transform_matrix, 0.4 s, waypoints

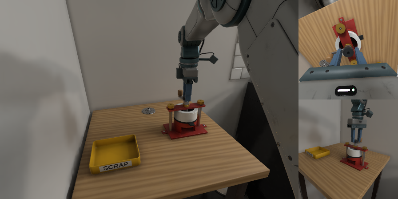R 655 -106 161, -1 0 -100, -97 25 1, 39. Camera 123 159 407, 90 -18 -41, -22 -98 -4
matrix: -0.253 -0.967 -0.007 0.655 -0.967 0.253 -0.003 -0.106 0.005 0.006 -1.000 0.161; gripper: 0.039

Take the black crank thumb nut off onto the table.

matrix: -0.377 -0.926 -0.008 0.655 -0.926 0.377 -0.002 -0.106 0.005 0.006 -1.000 0.161
